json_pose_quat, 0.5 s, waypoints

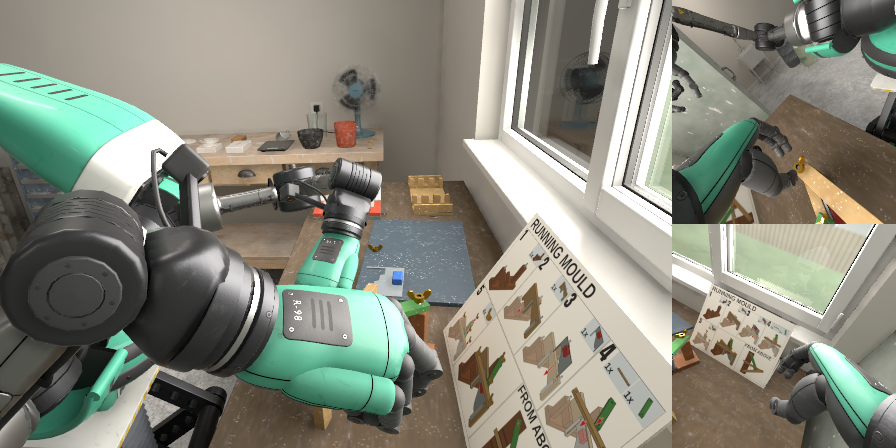R 450 -350 1167, 12 35 -93, 99 0 13, 36, tips 15 21 124, 24 72 125, 6 72 126, -10 41 66, -22 39 60. L 398 -104 1036, -6 -5 -100, 41 91 -7, 27, tips 15 -26 125, 24 -68 125, 7 -68 125, -10 -40 66, -22 -39 60. Base. Camera 437 -600 1413, 0 92 -40, 100 -2 -6
{"right": {"position": [0.450, -0.350, 1.167], "rotation": [0.080, -0.685, -0.704, -0.168], "gripper": 0.036, "thumb": [0.015, 0.021, 0.124], "index": [0.024, 0.072, 0.125], "middle": [0.006, 0.072, 0.126], "ring": [-0.010, 0.041, 0.066], "little": [-0.022, 0.039, 0.060]}, "left": {"position": [0.398, -0.104, 1.036], "rotation": [0.024, -0.213, -0.976, 0.032], "gripper": 0.027, "thumb": [0.015, -0.026, 0.125], "index": [0.024, -0.068, 0.125], "middle": [0.007, -0.068, 0.125], "ring": [-0.010, -0.040, 0.066], "little": [-0.022, -0.039, 0.060]}, "base": [0.000, 0.000, 0.000]}

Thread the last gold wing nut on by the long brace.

{"right": {"position": [0.449, -0.350, 1.168], "rotation": [0.082, -0.687, -0.702, -0.168], "index": [0.024, 0.073, 0.125], "middle": [0.007, 0.073, 0.126], "ring": [-0.010, 0.041, 0.067], "little": [-0.021, 0.039, 0.060]}, "left": {"position": [0.409, -0.064, 1.046], "rotation": [0.025, -0.208, -0.977, 0.030], "ring": [-0.010, -0.040, 0.065], "little": [-0.021, -0.039, 0.060]}}
